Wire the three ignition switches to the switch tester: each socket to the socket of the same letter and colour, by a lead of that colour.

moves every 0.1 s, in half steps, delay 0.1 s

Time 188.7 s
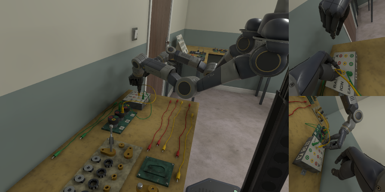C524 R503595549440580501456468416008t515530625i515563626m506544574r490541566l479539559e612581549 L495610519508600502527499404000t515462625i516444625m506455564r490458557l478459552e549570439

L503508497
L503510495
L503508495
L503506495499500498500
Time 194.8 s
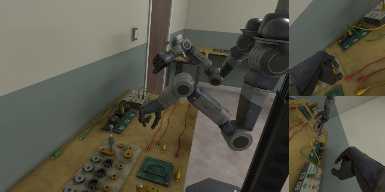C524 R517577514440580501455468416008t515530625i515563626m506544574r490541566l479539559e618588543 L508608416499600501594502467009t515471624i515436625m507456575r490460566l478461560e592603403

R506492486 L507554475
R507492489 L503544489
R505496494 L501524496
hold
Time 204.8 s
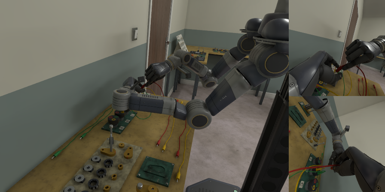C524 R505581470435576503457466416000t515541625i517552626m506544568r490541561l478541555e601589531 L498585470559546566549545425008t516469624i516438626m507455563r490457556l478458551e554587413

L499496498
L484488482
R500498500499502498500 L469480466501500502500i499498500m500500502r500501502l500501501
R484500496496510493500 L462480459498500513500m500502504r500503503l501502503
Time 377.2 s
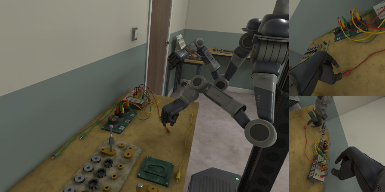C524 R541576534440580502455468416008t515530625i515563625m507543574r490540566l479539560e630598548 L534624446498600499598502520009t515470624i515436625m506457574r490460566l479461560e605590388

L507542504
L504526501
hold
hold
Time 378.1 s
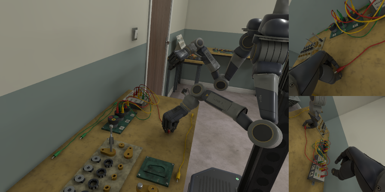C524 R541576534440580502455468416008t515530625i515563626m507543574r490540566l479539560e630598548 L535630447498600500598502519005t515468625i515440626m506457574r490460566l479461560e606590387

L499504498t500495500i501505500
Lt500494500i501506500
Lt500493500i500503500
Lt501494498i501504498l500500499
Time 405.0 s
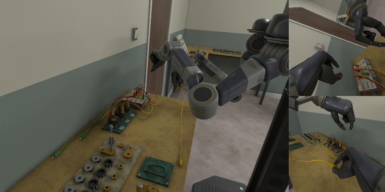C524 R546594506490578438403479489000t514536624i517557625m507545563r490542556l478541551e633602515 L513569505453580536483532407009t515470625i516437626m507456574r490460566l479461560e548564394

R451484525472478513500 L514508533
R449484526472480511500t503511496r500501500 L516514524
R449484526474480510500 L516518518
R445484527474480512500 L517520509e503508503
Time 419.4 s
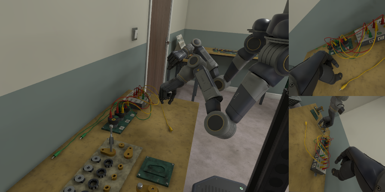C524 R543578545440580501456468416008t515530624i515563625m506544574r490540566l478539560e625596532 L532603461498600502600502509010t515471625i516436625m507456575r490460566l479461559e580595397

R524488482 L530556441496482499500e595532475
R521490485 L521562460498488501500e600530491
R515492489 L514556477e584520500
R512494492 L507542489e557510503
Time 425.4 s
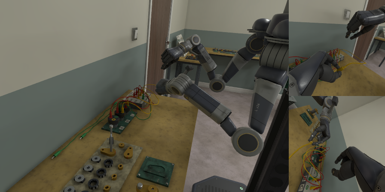C524 R528570509441581501455468417008t515530624i515563625m506544574r490540566l478539560e616594526 L533591481535568565574522437000t515464624i516443625m507455563r490457556l478458551e588595385

R502516479 L494488542525528501500
R506518484 L492488542527526500500
R509516489 L491486545527526498500
R510514493 L492486548525526499500
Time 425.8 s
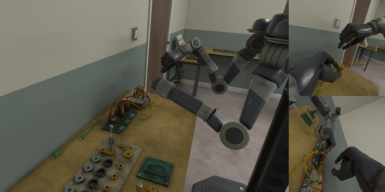C524 R528574506441580501455468417008t515530624i515563625m506544574r490540566l478539560e619596524 L531588490550555567560535428000t515464624i516443625m507455563r490457556l478458551e577591389

R509512495 L493486546523524501500
R507510496 L494486542519520501500
L499490523513512500500
L502496506
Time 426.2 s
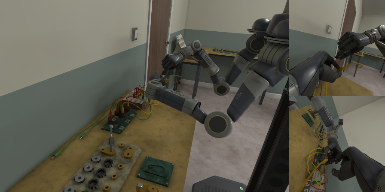C524 R529576505441580501455468417008t515530624i515563625m506544574r490540566l478539560e621597523 L529586499559546566549545425000t515464624i516443625m507455563r490457556l478458551e569588396

hold
hold
R502500499
B503505500
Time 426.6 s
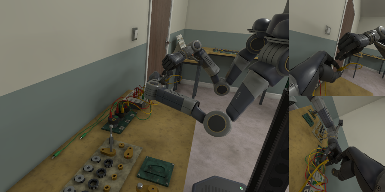C524 R529576505440580501455468417008t515530624i515563625m506544574r490540566l478539560e621597523 L529586499560545567549546426000t515464624i516443625m507455563r490457556l478458551e569588397

Lt503489496 B508517500
B514530500
B520541500
B524548500
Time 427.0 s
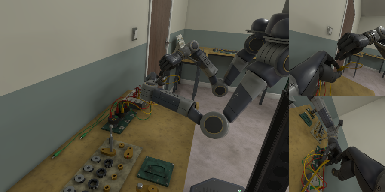C524 R523576499440580501455467417008t515530624i515563625m506544574r490540566l478539560e616597517 L523586492559546566548546425000t516464624i516443625m507455563r490457556l478458551e563588392

B525551499
B524549499
B521543500
B516533500
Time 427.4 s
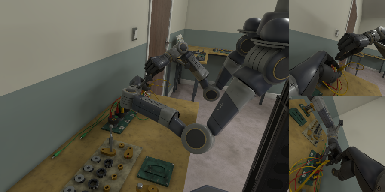C524 R504576480441580501455468417008t515530624i515563625m506544574r490540566l478539560e598597500 L504586474560545566549546425000t516464624i516443625m507455563r490457556l478458551e546588375

B510521500
B504509500
L509496508498500501500
hold
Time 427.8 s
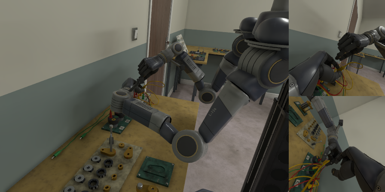C524 R498576474441580501455468417008t515530624i515563625m506544574r490540566l478539560e590597492 L498586468560545566549545425000t516464624i516443625m507455563r490457556l478458551e538588367

hold
hold
hold
hold
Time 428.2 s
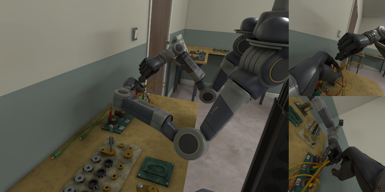C524 R498576474441580501455468417008t515530624i515563625m506544574r490540566l478539560e590597492 L498586469560545566549545425000t516464624i516443625m507455563r490457556l478458551e538588367

hold
hold
hold
hold
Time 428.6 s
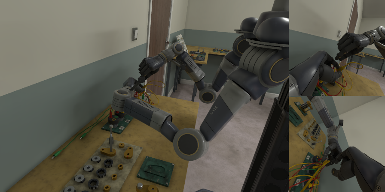C524 R498576475440580501455468417008t515530624i515563625m506544574r490540566l478539560e590597492 L499585469560545566549545425000t516464624i516443625m507455563r490457556l478458551e538588367

R517510488501500502500 Lt501489497
R532520480502500506500
R533520477
R524516482
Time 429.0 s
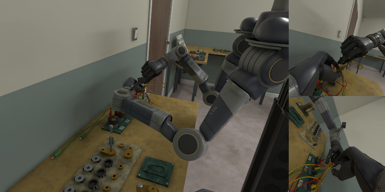C524 R503579471439579502456467417008t515530624i515563625m506544574r490540566l478539560e597600489 L499585469560545566549545425000t516464624i516443625m507455563r490457556l478458551e538588367

R514510490
hold
hold
hold
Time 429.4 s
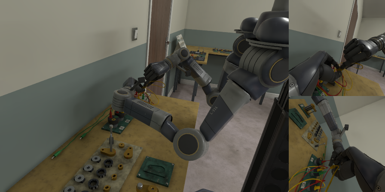C524 R504581470439579502456467417008t515530624i515563625m506544574r490540566l478539560e599601488 L498586469560545566549545425000t516464624i516443625m507455563r490457556l478458551e538588367

R502498499t500503500i500496500
Rt500504500i500495500
Rt500504500i500495500
Rt500504500i501495500
Rt500504500i501495500
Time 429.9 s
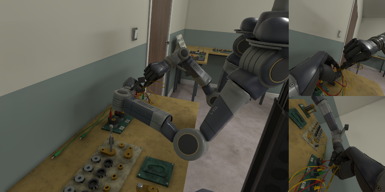C524 R504581470439579502456467417002t515534624i516558626m506544574r490540566l478539560e599601488 L499586469560545566549545425000t516464624i516443625m507455563r490457556l478458551e538588367

Rt500504500i501495500
Rt500501499i500497499
Rt500507498i501492497m500500498r500500498l501500499
Rt500509498i501490497m500500497r500500497l501500497
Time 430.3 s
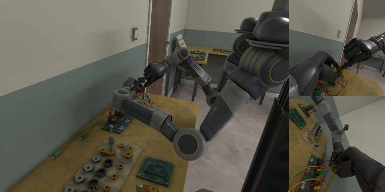C524 R505581470439579502456467417000t515536624i516555626m506544574r490540566l478539560e599601488 L498586469560545566549545425000t515464624i516443625m507455563r490457556l478458551e538588367

Rm500500497r500500497
Rt501508498m500500497r500500497l501500497
Rm500500497r500500497
Rt501509497m500500497r500500497l500500498
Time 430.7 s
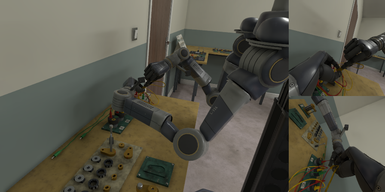C524 R505581470439579502456467417000t515537625i516554626m506544570r490540562l479539556e599601488 L498586469560545566549545425000t515464624i516443625m507455563r490457556l478458551e538588367

hold
Rm500500497r500501497l500501498
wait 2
Rm500501498r500501499l500501499
hold
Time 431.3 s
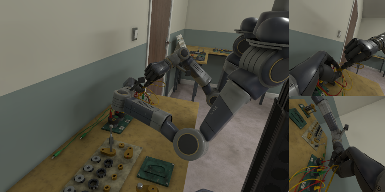C524 R505581470439579502456467417000t515537624i516555626m506545564r490541558l478541552e599601488 L498586469560545566549545425000t515464624i516443625m507455563r490457556l478458551e538588367

hold
Rr499501499 Lt501495498i501505498
Lt501500500i500501500
Lt500502500i500499500
Lt500503500i500498500
R502500501 Lt500504500i500496500
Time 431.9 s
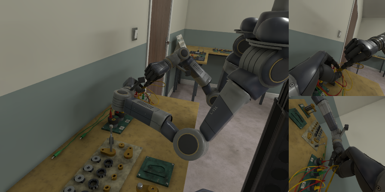C524 R504581470439579502456467417000t515537624i516555626m506545564r490542557l478541552e599601488 L498586469560545566549545425003t515466624i516441625m507455563r490457556l478458551e538588367

Lt500503500
R502500499 Li499498500m500500502r500502502l500501501
Li499499500m500500504r500502506l501502505
L493492490m500501505r500500505l500501504
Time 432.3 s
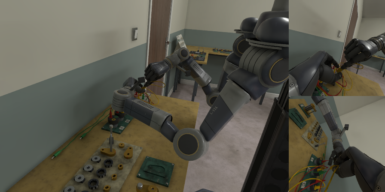C524 R504581470439579502456467417000t515537624i516555626m506545564r490542557l478541552e599601488 L499585469560545566549545425008t515469624i516438625m507455564r490459557l478459552e538588367

L476482470i500499500m499501507r500500503l500501503
R494498495499502498500 L461478455498500507500m499501506r500500502l500500502
R484500490498504494500 L457482448495500516500m500499503r500500502
R474502483497506489500 L460488450493500525500m500500502r500500502l500500502
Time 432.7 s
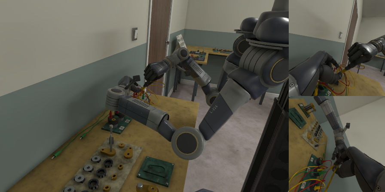C524 R503581469440580502454468417000t515537624i516555626m506545564r490542557l478541552e597600488 L491582460557550565546547424008t515469624i516437626m506456572r490459562l478460556e534585364

R463500480495508485500 L463496455493500531500m500500502r500500502
R458500477494508481500 L469504461490500535500r500500502l500500502e483478480
R457502475494510479500 L472506464490500535500m500500502r500500502e485480479
R459502475494510479500 L475508466490502535500m500500501l501500501e490484482
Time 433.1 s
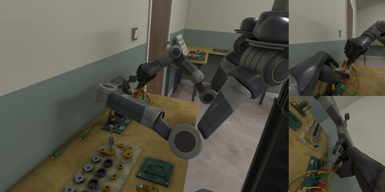C524 R494582464453588502444472422000t515537624i516555626m506545564r489542557l478541552e586595490 L482583451542567561534551421008t515469624i516437626m506456574r490459565l478460559e531581359

R459502477496510480500 L476508468490500535500r500501501
R460502479496510480500 L478508469490500535500l501501501
R462502478494510479500 L478506469490500535500
R463500480494510479500 L479508471492500534500
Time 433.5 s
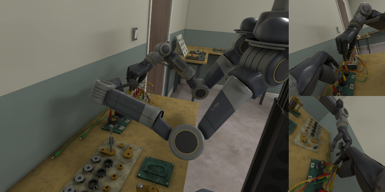C524 R485584459468595501434479428000t515537624i516555626m506545564r489542557l478541552e574589490 L476586443522580555520552417008t515469624i516437626m506456574r490460566l479461560e531579356

R461502481494512479500 L479508471492500536500
R461506481494512479500 L479508471490500536500
R460508479494510479500 L479508471490500535500
R460512479494510479500 L479510471490500535500
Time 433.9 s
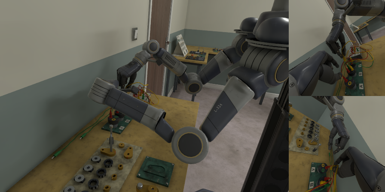C524 R477585455483599499426487434000t515537624i516555626m506545564r490542557l478541552e566582488 L470588437502586550507550414008t515469624i516437626m506456574r490460566l479461560e532579354

R461518481494510481500 L479510471490500535500e505498484
R465528481494510481500 L478510469490500535500e507498483
R470538484494510481500 L476510468490500535500
R478544490496508487500 L476512468492500534500
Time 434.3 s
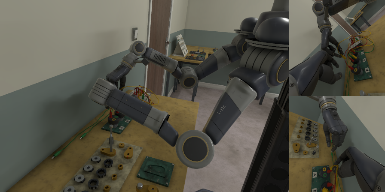C524 R469591450500600495420497440000t515537624i516555626m506545564r489542557l478541552e557574484 L463591430479587544495544410008t515469624i516437626m506456574r490460566l479461560e534579350

R490544495 L473514466492500534500
R498538499500500500500 L475514466491500532500
R502530499 L476512468492500528500
R502518499 L482508476493500519500
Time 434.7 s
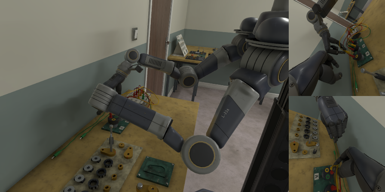C524 R466600449504600494419500442000t515537624i516555626m506545564r489542557l478541552e556572482 L456594422458582538485535408008t515469624i516437626m506456574r490460566l479461560e537581348

R502510501
hold
L502498501
L502498501501500502500
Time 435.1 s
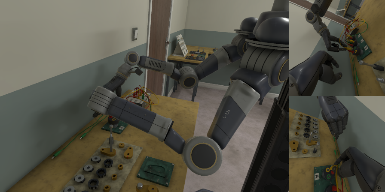C524 R466602449504600494419500442000t515537624i516555626m506545564r489542557l478541552e557573482 L454595419453581536483532407008t515469624i516437626m506456574r490460566l479461560e538581348

hold
L502498501500500500500
hold
hold
R504496501
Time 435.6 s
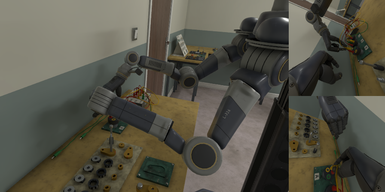C524 R466602449504600494419500442000t515537624i516555626m506545564r489542557l478541552e557573482 L454595419453580537483532407008t515469624i516437626m506456574r490460566l479461560e538581348

hold
hold
R503498503
hold
hold
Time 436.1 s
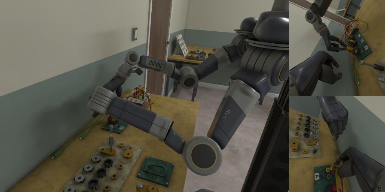C524 R466602449504600494419500442000t515537624i516555626m506545564r489542557l478541552e557573482 L454595419453580537483532407008t515469624i516437626m506456574r490460566l479461560e538581348

R502506501
R502514501498500499500
R502518499496500499500
R502516499496500501500
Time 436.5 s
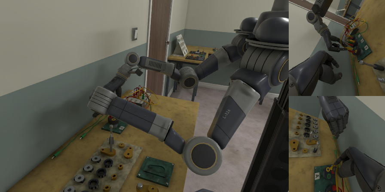C524 R466604449504600493419500442000t515537624i516555626m506545564r489542557l478541552e557573482 L454595419453580537483532407008t515469624i516437626m506456574r490460566l479461560e538581348

R504514501
R502510501498500501500
R502508501
R502508501
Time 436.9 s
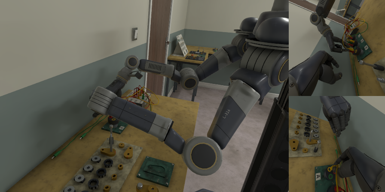C524 R466607449504600491419498442000t515537624i516555626m506545564r489542557l478541552e558575482 L454595419453580536483532407008t515469624i516437626m506456574r490460566l479461560e538581348

R505510503
R505510503
hold
R504506501
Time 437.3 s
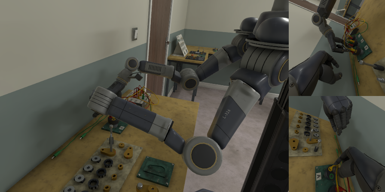C524 R466609449504599491419498442000t515538624i516555626m506545564r489542557l478541552e558575482 L454595419453580537483532407008t515469624i516437626m506456574r490460566l479461560e538581348

L502498501
hold
R503506503
R505514503
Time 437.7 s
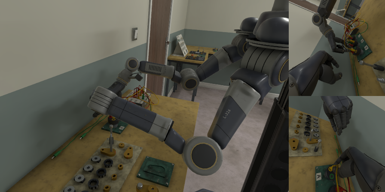C524 R466609449504599491419498442000t515538624i516555626m506545564r489542557l478541552e559575482 L454595419453580537483532407008t515469624i516437626m506456574r490460566l479461560e538581348

R509524501
R511530503
R511532503
R510538505
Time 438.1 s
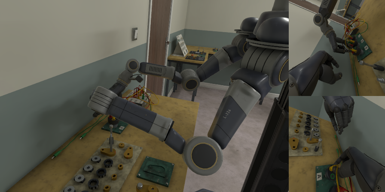C524 R467611448502599490419496442000t515538624i516555626m506545564r489542557l478541552e560576482 L454594419453580537483532407008t515469624i516437626m506456574r490460566l479461560e538581348

R510542505
R512542505
R511532503
R509524503
